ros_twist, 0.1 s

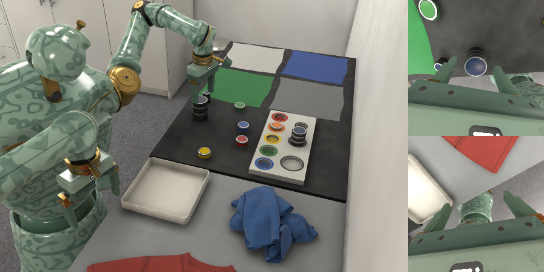R 451 -112 913, 0 0 -100, 0 -100 0, 110. L 324 456 880, 1 0 -100, 1 -100 0, 78. Base. Camera 994 -426 1553, -48 63 -61, 80 60 0

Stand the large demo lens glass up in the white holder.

right_twist: {linear: {x: 0.000, y: 0.000, z: 0.000}, angular: {x: 0.00, y: 0.00, z: 0.00}}
right_gripper: {position: 0.110}
left_twist: {linear: {x: -0.031, y: -0.004, z: -0.116}, angular: {x: 0.02, y: 0.01, z: -0.07}}
left_gripper: {position: 0.078}
cmd_vel: {linear: {x: 0.000, y: 0.000}, angular: {z: 0.00}}
